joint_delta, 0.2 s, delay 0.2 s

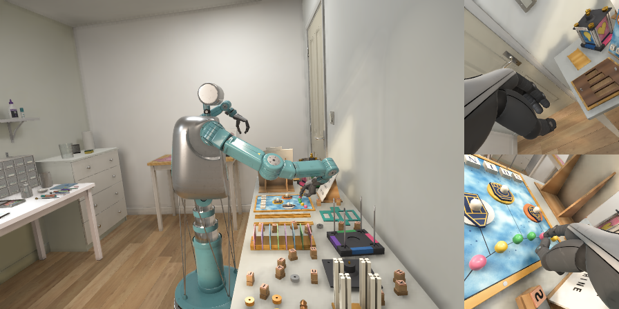R joints 58 33 -40 50 -91 91 83, 526 -279 16, -1 5 -100, -18 98 5, 0, tips 33 78 95, 30 121 116, 5 40 64. L joints 96 102 -58 129 97 -78 20, 358 399 334, 0 0 -100, -99 17 0, 20, tips 15 -29 124, 21 -64 125, 4 -64 125. Torso joints 296. Base. Camera -99 -1496 507, 19 97 -17, 98 -20 -8

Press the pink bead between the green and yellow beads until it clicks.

R487497480513468472508500t500500500i499485507m500500501 L500495502496499497500501t500500500i500500500m500499500 T499 B500500500
